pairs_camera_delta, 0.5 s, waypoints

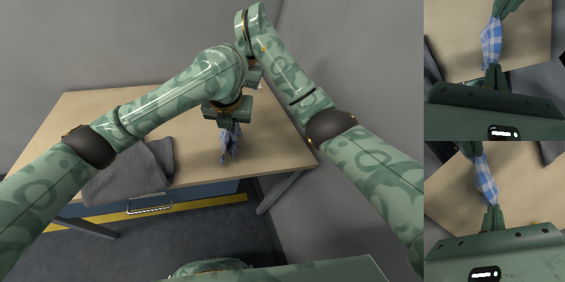R 68 -126 525, -12 65 75, -98 -22 4, 2. L 53 -43 460, 19 35 92, 96 13 -24, 2. Base. Head -6 52. Camera 1318, 0 -62 -79

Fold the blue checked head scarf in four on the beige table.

R: position x=-2 y=-5 z=+0 rotation rx=-2.8 ry=+9.4 rz=+11.4 grip=-2 | L: position x=-32 y=-11 z=+2 rotation rx=+0.3 ry=+7.5 rz=+12.0 grip=-2 | base forward=+0 left=+0 turn_left=+0.0
